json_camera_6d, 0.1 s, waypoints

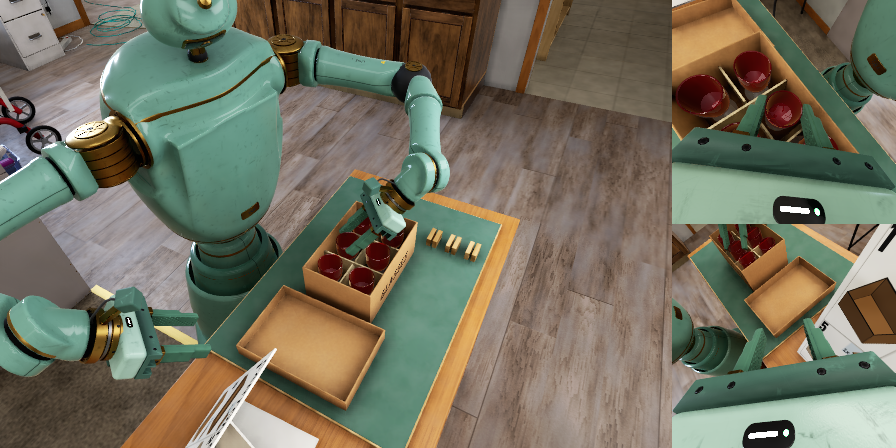R -214 168 659, 68 18 71, 50 59 -63, 53. L 28 33 907, -68 62 39, -22 -68 70, 48. Base. Camera 759, -4 -71 -70
{"right": {"position": [-0.214, 0.168, 0.659], "rotation": [0.532, -0.787, -0.313, 0.502, 0.591, -0.632], "gripper": 0.053}, "left": {"position": [0.028, 0.033, 0.907], "rotation": [-0.702, -0.385, -0.598, -0.220, -0.682, 0.698], "gripper": 0.048}, "base": [0.000, 0.000, 0.000]}

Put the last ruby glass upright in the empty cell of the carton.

{"right": {"position": [-0.207, 0.167, 0.679], "rotation": [0.532, -0.787, -0.313, 0.502, 0.591, -0.632], "gripper": 0.024}, "left": {"position": [0.027, 0.013, 0.887], "rotation": [-0.711, -0.380, -0.591, -0.213, -0.686, 0.696], "gripper": 0.052}, "base": [0.000, 0.000, 0.001]}
